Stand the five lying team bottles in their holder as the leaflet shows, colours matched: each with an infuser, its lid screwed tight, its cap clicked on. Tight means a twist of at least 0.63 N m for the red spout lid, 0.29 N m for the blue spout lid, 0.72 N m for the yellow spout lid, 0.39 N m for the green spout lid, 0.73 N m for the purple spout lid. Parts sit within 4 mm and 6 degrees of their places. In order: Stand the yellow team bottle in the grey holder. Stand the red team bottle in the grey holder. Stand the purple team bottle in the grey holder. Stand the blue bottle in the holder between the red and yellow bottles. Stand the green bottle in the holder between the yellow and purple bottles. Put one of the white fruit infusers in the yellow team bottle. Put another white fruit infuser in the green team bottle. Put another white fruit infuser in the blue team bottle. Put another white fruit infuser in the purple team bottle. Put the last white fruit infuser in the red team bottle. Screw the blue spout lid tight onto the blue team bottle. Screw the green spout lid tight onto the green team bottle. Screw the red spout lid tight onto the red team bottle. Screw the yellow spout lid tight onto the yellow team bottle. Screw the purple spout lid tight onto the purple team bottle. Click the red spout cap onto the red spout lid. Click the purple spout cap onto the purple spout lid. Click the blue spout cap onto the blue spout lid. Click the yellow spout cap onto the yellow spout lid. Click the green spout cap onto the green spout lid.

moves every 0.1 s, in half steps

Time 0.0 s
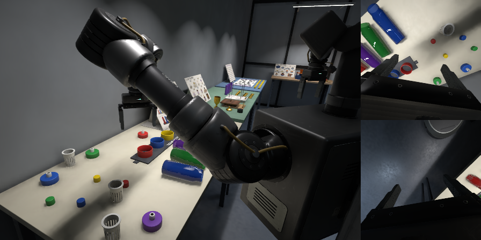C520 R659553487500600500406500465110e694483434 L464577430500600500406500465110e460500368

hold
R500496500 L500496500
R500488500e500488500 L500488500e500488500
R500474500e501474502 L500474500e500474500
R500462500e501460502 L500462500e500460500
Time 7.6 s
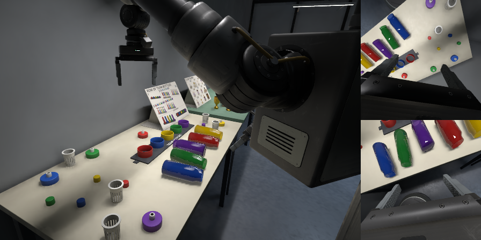C520 R567600446452582531555500584110e619514476 L464536430500600500406500465110e460459368

R500500500
hold
hold
hold
B502500496
B507500486
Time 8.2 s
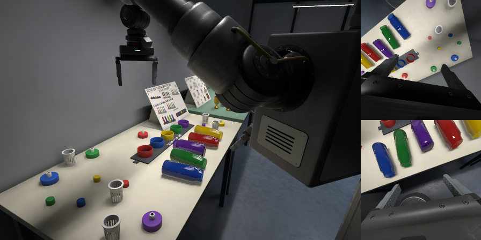C520 R567599447452582532556500583110e619514476 L464535431500600500406500465110e460459369

B513500473
R502502506 L501500509 B519499460
B525499450
L506500508 B529499442
R504500502 B532498435
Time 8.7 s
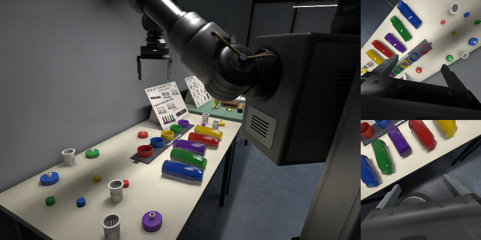C520 R582600464459582540570500571110e635514483 L478536467500600500401500483110e462459402

L503500500 B535498428
B537497426
B538497424
B536497427
B535498431
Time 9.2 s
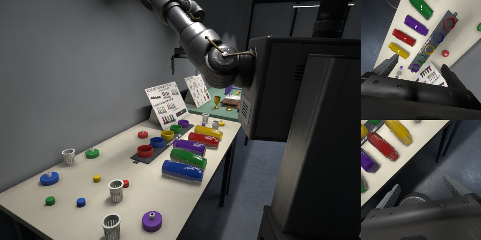C520 R611600484472582550587500549110e668514487 L512536517500600500401500512110e478459458

B532498437
B527498445
B523499453
B518499466
R496498498 L495498496 B512499477
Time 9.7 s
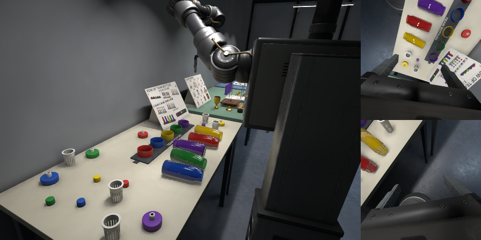C520 R632600492481582554595500532110e690514484 L540536543500600500404500529110e499459494

B505499490
R495498496 L493498493 B503500502
B506500514
B512500527
R499502506 L499502506 B517500539
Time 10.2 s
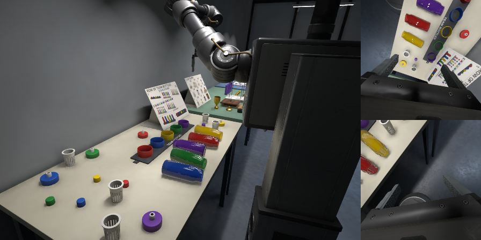C520 R628599497479582554593500537110e688514491 L534535542500600500403500525110e497459495

B522501550
R498502504499498498500 L497502502 B527501560
B530501566
R496498498 L495500496 B533502573
B534502577
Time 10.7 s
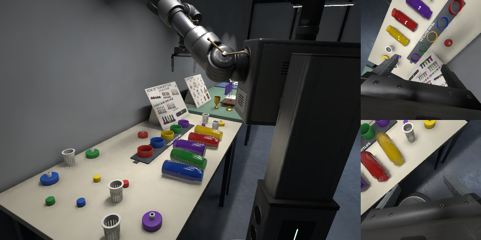C520 R605600517467582546581500559110e668514523 L503535539500600500400500501110e480459484

B535502578
B535502578
B535503577
B532502571
B529502565
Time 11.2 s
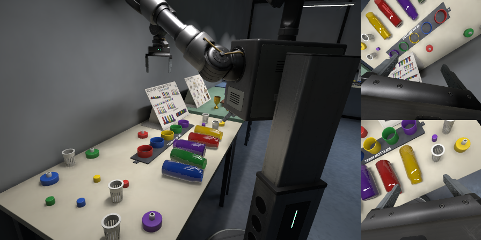C520 R574600533455582535562500579110e632514556 L470536526500600500404500473110e463459466

B526502558
B521502547
L504498499 B516501535
R504500499 B511501523
L506496501 B506501511
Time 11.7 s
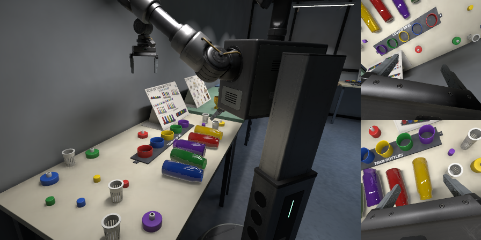C520 R557600537451582529550500587110e608514569 L455536515500600500409500460110e456459453

R506500501 L504498502
hold
hold
hold
hold
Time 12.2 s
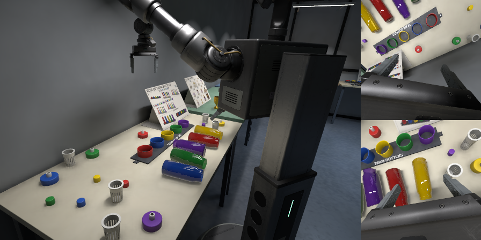C520 R558600537451582529550500587110e608514570 L456536515500600500408500460110e456459453

R500528500500500500474 B500500500
R502556499
R503572498
R502566499
R502544499
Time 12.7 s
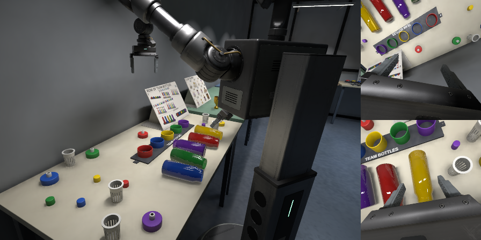C520 R558613537451582529550500587084e613529571 L456536515500600500408500460110e456459453

hold
hold
hold
hold
R497520502
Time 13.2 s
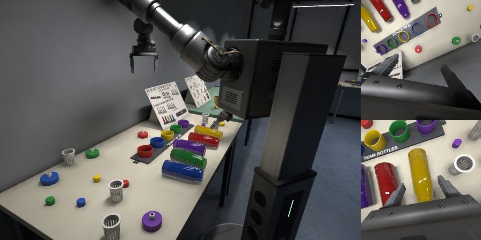C520 R558614537451582529550500587084e615532571 L456536515500600500408500460110e456459453

R492540503
R494552502
R494552502e533548498
R496552501
R496548501
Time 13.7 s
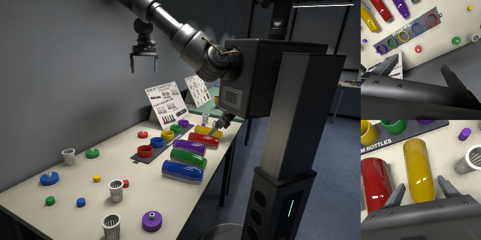C520 R556627537451582529550499587084e621543570 L456536515500600500408500460110e456459453

R497540502
R497528502500500500464
R500514500
hold
R500500500
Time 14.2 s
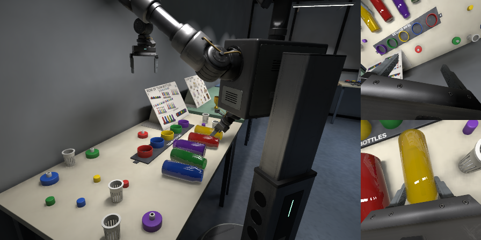C520 R556632538451582529550499587066e624548570 L456536515500600500408500460110e456459453

hold
hold
R500494500498500501500
R494468499496506505500
R480440497490516510500
R451430493469540522500
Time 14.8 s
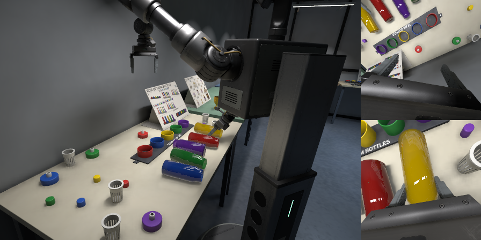C520 R554626538449582528554504584065e623546570 L456536515500600500408500460110e456459453

R420434488450564533500e475498496
R400438488436578541500e476512487
R396438486431580542500e477522485
R399438486429578541500e480526482
R399436486426578541500
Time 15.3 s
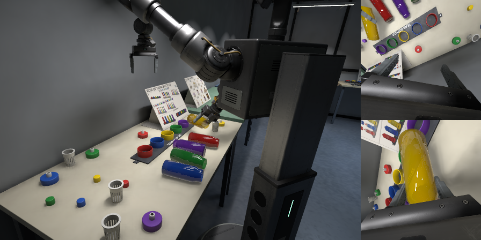C520 R531611535439576521579557523065e617548567 L456536515500600500408500460110e456459453

R400438488425576539500
R400440488424574538500
R399446486420572535500
R399454486417570535500
R400464488415568532500
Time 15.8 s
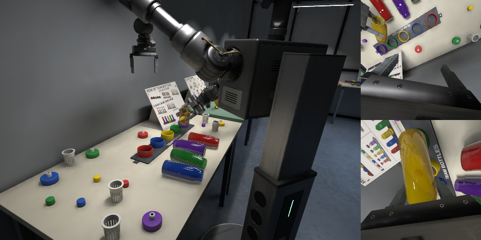C520 R506597532428568515545562435065e610559558 L456536515500600500408500460110e456459453

R402474487412568531500e463558438
R402480487411564530500
R410486488418558527500
R437504491442540519500
R468520493471520511500
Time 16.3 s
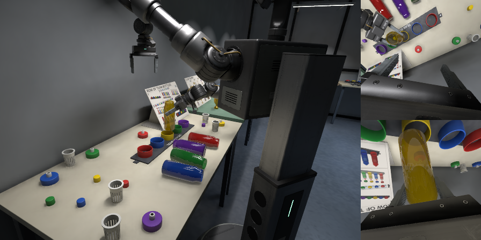C520 R483593529419558509492505400065e600572542 L455536515500600500408500460110e456459453

R492520499491506504500
R500508500
hold
hold
hold
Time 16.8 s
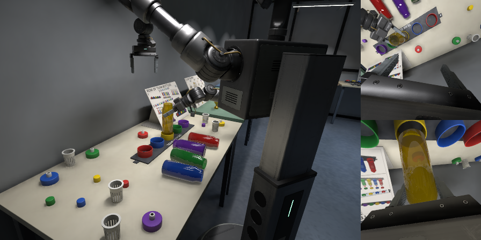C520 R482596529418557509490500401065e600574541 L456536515500600500408500460110e456459453

hold
R502508499500502500500
R502518499
R502528499
R502530499
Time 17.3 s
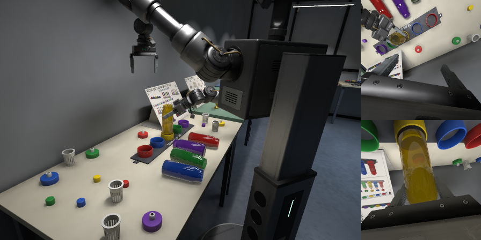C520 R482599529419557509489500401065e601575540 L456536515500600500408500460110e456459453

R502532499
R500534500
R500530500
R502524499
R503512500
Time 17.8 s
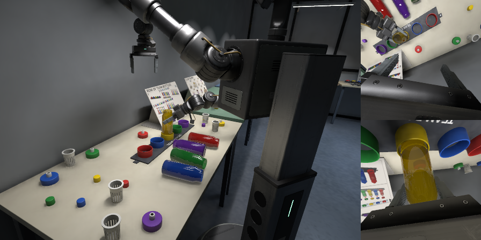C520 R482607529419557509489500401065e602577538 L456536515500600500408500460110e456459453

hold
hold
R500502500
hold
R500504500500500500519
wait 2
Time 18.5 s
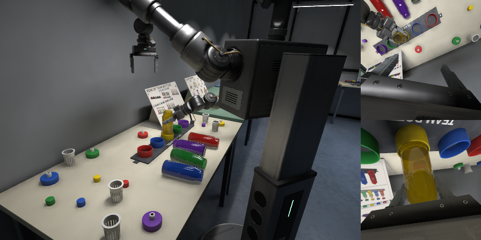C520 R482608529418557509489500401072e603578538 L456536515500600500408500460110e456459453

hold
hold
hold
R509492499 L507504500500512500474
R520484498 L519514499500532500500
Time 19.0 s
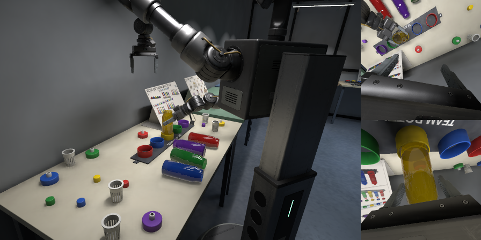C520 R483607529418557509489500401084e603578538 L456536515500600500407500462110e456459453

R545468497e531502522 L536528499501560502500
R571450493e549504531 L552542497500588503500
R597450502509490491500 L564550496500606503500
R610470517523472476500 L571552496500614503500
R617494537533454464500e529438575 L569552497500614503500e495520523
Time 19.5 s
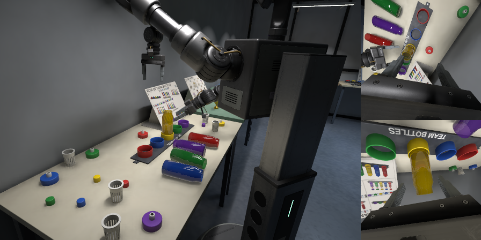C520 R501598529421561507497507400084e614577547 L469546514498600501406498535084e455461456

R622512550539440455500e525414586 L566554497500614503500
R627520557539432452500e530390594 L564554496497614502500
R628522556536426454500e537364596 L565552495497614502500e500526544
R631520556530420456500e543352587 L568552495497614502500e499534550
R632518558524416458500e543358570 L568554495498614504500
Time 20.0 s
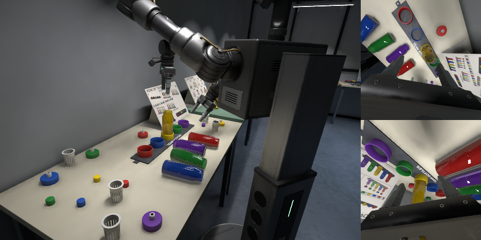C520 R532602541449586492557527423084e623550569 L485560513496600501479498598084e455467466

R631516556515414462500e541378550 L566554497496614505500
R629516553508412467500e532396534 L566552497495612503500
R632514553502410469500e522400524 L566552497493614505500
R633512555495408472500e509406516 L568554495493616505500
R624510553490414475500e500422507 L565554495493614505500
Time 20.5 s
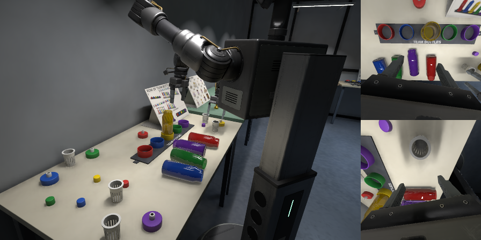C520 R564606554487596474599509487084e631524577 L502573512493600502570503571084e463471483

R610508547486424480500e490442503 L566554497493614505500
R584504535486440488500e486450500 L565552498493614505500
R557502525489460491500e482462498 L566552497492614506500
R533502516494478495500 L565554495492612506500
R515500507496490498500 L565552495492612506500
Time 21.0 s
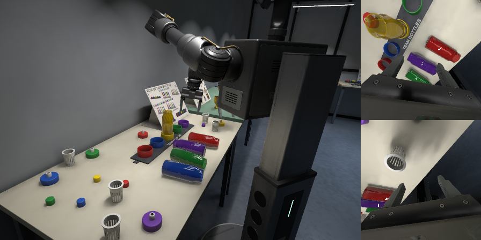C520 R584608562511593465595500531084e629513577 L519587511491599503597510479084e477481503

L565552495491612504500
L568552495489614505500e577554563
L566554497490614507500e582552559
L566552497489612508500e584554553
L565552495487612507500e580556543
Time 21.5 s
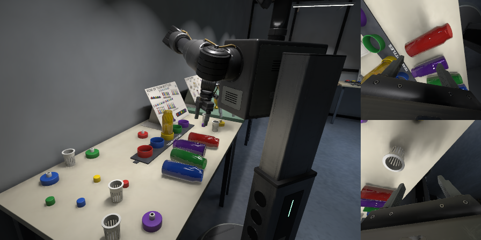C520 R584608562512593464594501533084e629513577 L535600510488599504536508407084e496495518

L565554495487614507500e581554538
L556554496489598505500
L542552497493570505500
L523540498497540502500
L509520499498518501500
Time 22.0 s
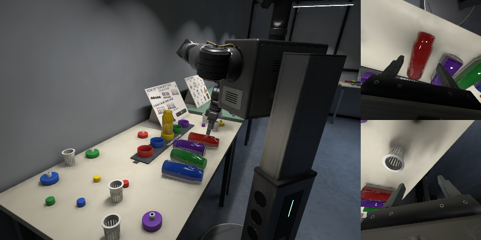C520 R584608562512593464594501533084e629513577 L548613509487599505465500406084e512508525

L500506500
hold
hold
L500520500
L500542500500498500500
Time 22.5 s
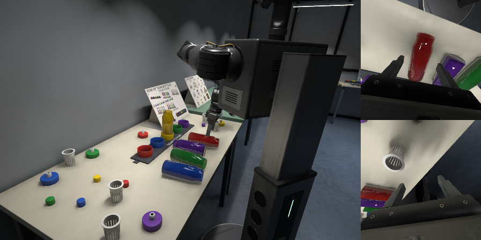C520 R584608562512593464594501533084e629513577 L548615509487599505463500407084e512510525

L499554498
L498554501e489560498
L498554501e480572492
L500552500
L499542498
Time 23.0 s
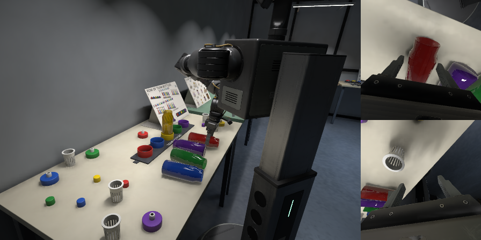C520 R584608562512593464594501533084e629513577 L547629509487599505463500407084e510526524

L499530498
L500516500
hold
L500500500
L500500500500500500464
hold
